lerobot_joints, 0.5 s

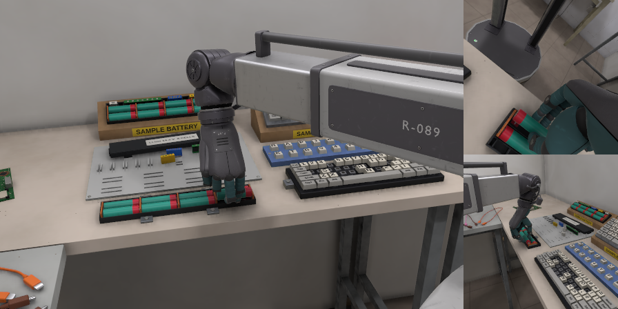R joints -14 87 139 10 -103 -147, 600 150 19, 29 -11 -95, -91 29 -30, 14, tips 15 34 121, 24 63 122, 6 63 122, -8 28 65, -17 31 57. Torso joints 592. Base. Camera -117 513 494, 80 -41 -44, -47 -88 -4
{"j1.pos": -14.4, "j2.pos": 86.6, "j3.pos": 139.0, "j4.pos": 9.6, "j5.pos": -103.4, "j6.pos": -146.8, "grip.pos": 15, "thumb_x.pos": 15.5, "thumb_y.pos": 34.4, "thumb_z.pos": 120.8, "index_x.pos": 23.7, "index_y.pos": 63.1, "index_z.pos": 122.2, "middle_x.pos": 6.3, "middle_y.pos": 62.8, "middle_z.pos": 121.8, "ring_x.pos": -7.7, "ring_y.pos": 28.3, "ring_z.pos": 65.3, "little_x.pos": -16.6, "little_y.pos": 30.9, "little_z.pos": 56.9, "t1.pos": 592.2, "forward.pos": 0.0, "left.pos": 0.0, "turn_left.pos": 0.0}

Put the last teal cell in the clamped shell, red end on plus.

{"j1.pos": -14.3, "j2.pos": 86.4, "j3.pos": 138.7, "j4.pos": 9.6, "j5.pos": -103.2, "j6.pos": -146.8, "grip.pos": 0, "thumb_x.pos": 15.5, "thumb_y.pos": 38.4, "thumb_z.pos": 119.9, "index_x.pos": 23.7, "index_y.pos": 61.1, "index_z.pos": 122.2, "middle_x.pos": 6.3, "middle_y.pos": 60.8, "middle_z.pos": 121.8, "ring_x.pos": -7.9, "ring_y.pos": 28.3, "ring_z.pos": 63.9, "little_x.pos": -16.1, "little_y.pos": 31.0, "little_z.pos": 57.6, "t1.pos": 592.2, "forward.pos": -0.1, "left.pos": -0.1, "turn_left.pos": 0.0}
